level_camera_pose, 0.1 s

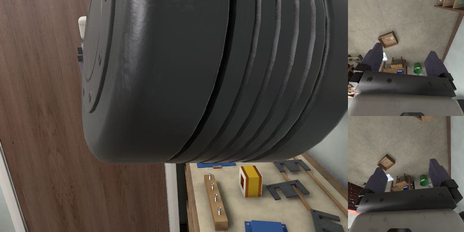R -88 94 423, 1 100 0, 96 -1 -27, 94. L -416 89 443, 0 100 4, 96 1 -28, 94. Base. Camera 489, -2 34 94, 100 5 0
R478523356501600500596499473094 L396522361500600504596501472094 B500500500

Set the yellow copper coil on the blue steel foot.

R478524356 L396522363500600507596502472094
